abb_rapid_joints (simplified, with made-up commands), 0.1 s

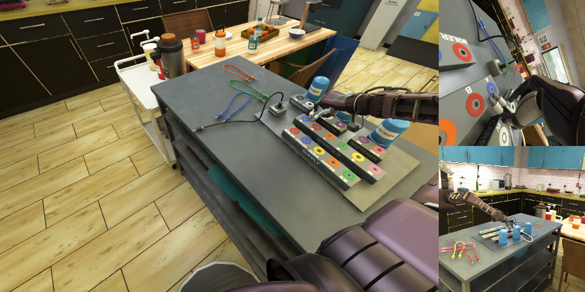R joints -27 106 -13 75 20 22 59, 481 -556 70, 39 -22 -90, 87 41 28, 12, tips 13 22 104, 13 56 105, 6 37 62, -8 34 55, -18 33 50. Torso joints 630. Base. Head -20 50. Camera 123 -30 487, 61 -22 -76, -34 -94 0
MoveAbsJ [-26.5,106.1,-12.8,75.4,20.1,21.7,58.9], v10, fine, tool0;
g_MoveTo 12.3;
Set_thumb [12.6,21.5,103.9];
Set_index [13.4,56.2,105.1];
Set_middle [5.6,36.6,61.9];
Set_ring [-8.3,33.5,55.2];
Set_little [-17.5,33.1,49.9];
Set_torso [629.6];
Set_base [0.0,0.0,0.0];
Set_head [-19.8,49.8];

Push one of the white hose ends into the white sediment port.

MoveAbsJ [-28.9,104.2,-10.4,74.9,19.8,21.0,57.9], v100, fine, tool0;
g_MoveTo 6.6;
Set_thumb [13.1,24.1,103.5];
Set_index [13.6,54.4,104.4];
Set_middle [5.6,36.6,62.4];
Set_ring [-8.3,32.8,54.4];
Set_little [-17.3,33.2,50.0];
Set_base [0.2,0.0,0.0];
